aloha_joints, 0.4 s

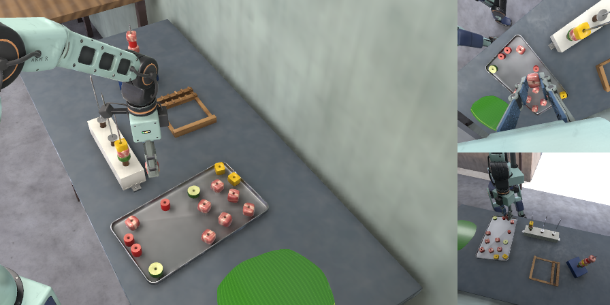R joints 25 25 10 109 -6 48 47, 467 -133 192, -1 0 -100, 85 52 -1, 28. Torso joints 376. Base. Camera -187 -550 1042, 65 22 -73, 33 -95 1
[0.430, 0.429, 0.170, 1.894, -0.105, 0.835, 0.817, 0.21, 0.376, 0.000, 0.000, 0.000]

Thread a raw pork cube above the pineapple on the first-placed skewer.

[0.361, 0.421, 0.262, 1.707, -0.127, 1.042, 0.810, 0.17, 0.376, 0.000, 0.000, 0.000]
